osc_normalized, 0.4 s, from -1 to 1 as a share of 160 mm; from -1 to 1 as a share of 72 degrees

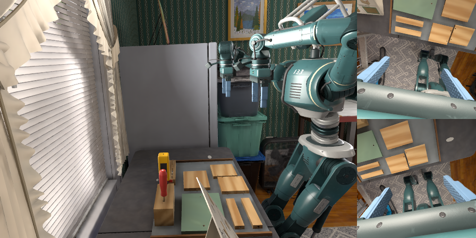R 415 -49 1175, 0 0 -100, 0 -100 0, 110. L 338 247 1179, 0 0 -100, 0 -100 0, 110. Base. Camera 598 1203 1351, 4 -97 -23, -100 -3 -4

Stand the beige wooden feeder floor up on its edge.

[0.000, 0.000, 0.000, 0.000, 0.000, 0.000, -1.00, 0.000, 0.000, 0.000, 0.000, 0.000, 0.000, -1.00, 0.446, 0.282, 0.026]
